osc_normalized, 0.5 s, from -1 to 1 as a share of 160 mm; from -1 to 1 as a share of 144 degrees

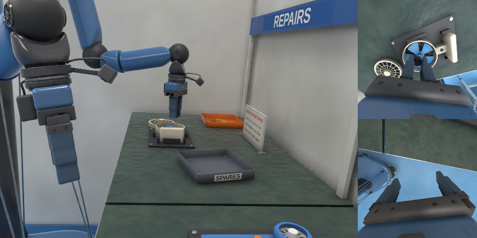R 450 -442 147, 17 -2 -98, 62 -78 12, 94. L 485 229 91, 0 1 -100, -26 -97 -1, 21. Base. Camera 700 -825 335, -18 95 -24, 98 20 7

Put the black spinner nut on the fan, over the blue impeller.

[0.000, 0.000, 0.000, 0.000, 0.000, 0.000, -1.00, -0.067, -0.036, -0.099, 0.001, -0.001, -0.003, 1.00, 0.000, 0.000, 0.000]
